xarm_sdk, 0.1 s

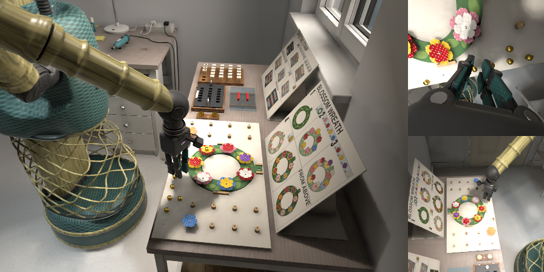R 636 -329 63, 1 0 -100, -39 -92 -1, 19. Camera 856 -939 694, -17 77 -61, 98 22 0
arm.set_servo_cartesian([635.5, -328.8, 63.0, -179.7, -0.2, -22.7])
arm.set_gripper_position(142)

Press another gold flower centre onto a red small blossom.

arm.set_servo_cartesian([635.7, -329.5, 58.7, -179.9, -0.2, -22.8])
